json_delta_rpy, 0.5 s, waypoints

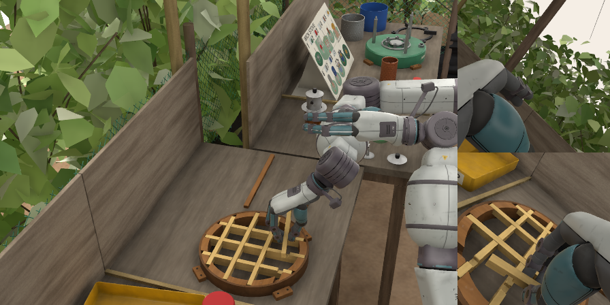R 791 144 78, 5 1 -100, 100 -4 5, 7, tips 22 43 153, 34 71 155, 9 70 155. L 694 151 454, 81 -55 -19, -58 -76 -29, 119, tips 21 13 152, 30 -130 154, 6 -130 154. Camera 769 1303 1123, 12 -82 -55, -99 -11 -5

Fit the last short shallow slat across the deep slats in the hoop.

{"right": {"position": {"x": 5.1, "y": 56.0, "z": -13.4}, "rotation": {"roll": -0.3, "pitch": -0.5, "yaw": -12.2}, "grip": 0.00, "thumb": {"thumb_x": 0.8, "thumb_y": 12.6, "thumb_z": -3.9}, "index": {"index_x": -1.1, "index_y": -6.1, "index_z": -1.9}, "middle": {"middle_x": -0.7, "middle_y": -7.1, "middle_z": -3.0}}, "left": {"position": {"x": -0.2, "y": 0.1, "z": 0.0}, "rotation": {"roll": 0.0, "pitch": 0.0, "yaw": -0.1}}}
